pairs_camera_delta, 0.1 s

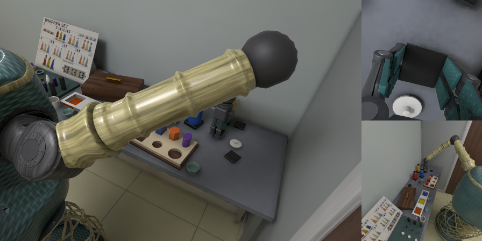R 179 43 1119, -9 76 65, 54 -51 67, 55. Base. Camera 765, 10 -77 -63

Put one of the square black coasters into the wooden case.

position x=-16 y=-26 z=-30 rotation rx=-0.1 ry=+0.0 rz=+0.0 grip=-11 | base forward=+0 left=+0 turn_left=+0.0
